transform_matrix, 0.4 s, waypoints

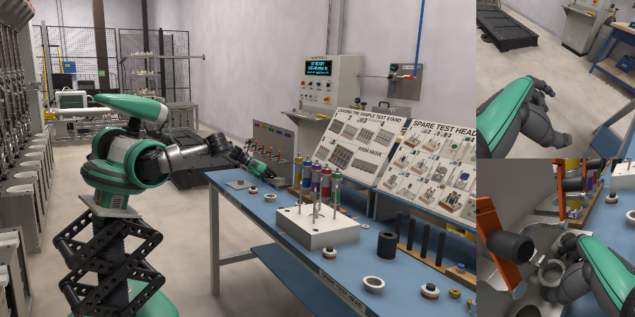R 777 -191 842, 74 -4 -67, -6 -100 -1, 39, tips 16 9 124, 16 81 125, 6 45 63, -10 43 56, -22 42 51. L 564 376 920, 57 -47 -68, -63 -77 1, 52, tips 15 -1 124, 15 -92 125, 6 -44 74, -10 -40 66, -21 -39 60. Base. Camera -507 -1544 1407, 60 76 -25, 79 -62 0
right matrix: 0.666 -0.057 0.744 0.777 -0.046 -0.998 -0.036 -0.191 0.745 -0.010 -0.667 0.842; gripper: 0.039; thumb: 0.016 0.009 0.124; index: 0.016 0.081 0.125; middle: 0.006 0.045 0.063; ring: -0.010 0.043 0.056; little: -0.022 0.042 0.051
left matrix: 0.529 -0.632 0.566 0.564 -0.425 -0.775 -0.469 0.376 0.735 0.008 -0.678 0.920; gripper: 0.052; thumb: 0.015 -0.001 0.124; index: 0.015 -0.092 0.125; middle: 0.006 -0.044 0.074; ring: -0.010 -0.040 0.066; little: -0.021 -0.039 0.060
base: 0.000 0.000 0.000

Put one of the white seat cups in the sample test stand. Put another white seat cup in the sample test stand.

right matrix: 0.667 -0.057 0.743 0.778 -0.047 -0.998 -0.035 -0.191 0.744 -0.012 -0.668 0.841; gripper: 0.052; thumb: 0.015 0.001 0.124; index: 0.015 0.093 0.125; middle: 0.006 0.043 0.073; ring: -0.010 0.040 0.063; little: -0.021 0.039 0.058
left matrix: 0.529 -0.632 0.566 0.564 -0.425 -0.775 -0.468 0.376 0.734 0.007 -0.679 0.920
